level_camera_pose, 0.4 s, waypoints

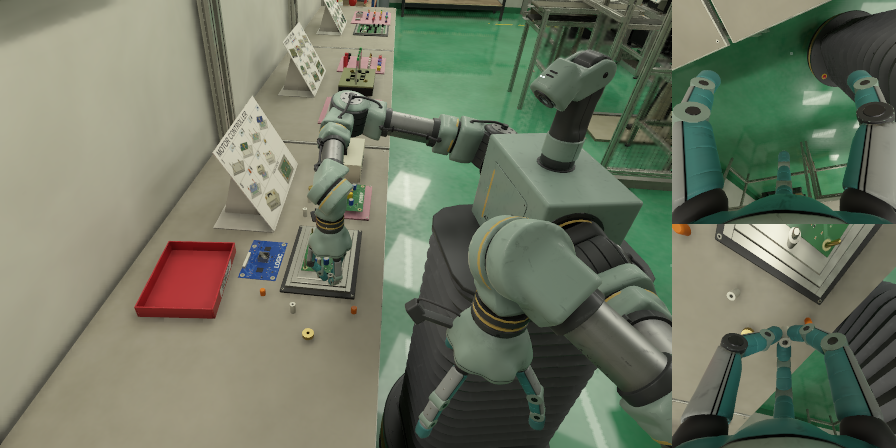R -4 707 722, 0 100 1, 99 0 -12, 8, tips 0 -11 146, 11 6 146, -10 6 146. L 182 513 310, 0 100 0, -7 0 100, 142, tips 0 82 147, 71 -41 147, -71 -41 147. Base. Camera 823, 1 61 79, 100 -1 0
R499677431500600501599500488008t500500500i500500500m500500500 L546628327500600500493500600142t500500500i500500500m500500500 B500500500

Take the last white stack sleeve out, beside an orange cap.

R498698425500600500599500488000t500513493i483490489m516492490 L546628328
